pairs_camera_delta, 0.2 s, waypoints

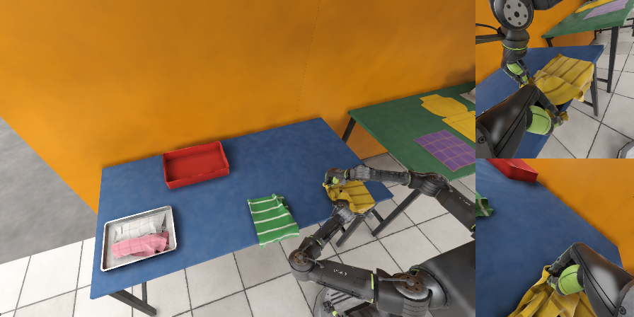R 507 143 1282, -12 68 72, -53 -66 53, 0, tips 15 34 124, 21 49 125, 2 48 125, -12 47 121, -28 49 109. L 543 286 1164, 25 65 72, -25 76 -60, 0, tips 17 -36 125, 17 -51 126, 7 -45 63, -10 -43 56, -22 -42 51. Base. Camera 1909, -2 -67 -74

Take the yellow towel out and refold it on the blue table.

R: position x=+18 y=+0 z=+5 rotation rx=-0.3 ry=+0.9 rz=-0.1 thumb thumb_x=+3 thumb_y=+29 thumb_z=-12 index index_x=-2 index_y=-18 index_z=-8 middle middle_x=+2 middle_y=-7 middle_z=-4 ring ring_x=+0 ring_y=+0 ring_z=+0 little little_x=+0 little_y=+0 little_z=+0 | L: position x=+17 y=-1 z=+4 rotation rx=+0.0 ry=-0.1 rz=+0.0 thumb thumb_x=+2 thumb_y=-30 thumb_z=-14 index index_x=+6 index_y=+29 index_z=-15 middle middle_x=+0 middle_y=+0 middle_z=+1 ring ring_x=+0 ring_y=+0 ring_z=+0 little little_x=+0 little_y=+0 little_z=+0 | base forward=+0 left=+0 turn_left=+0.0
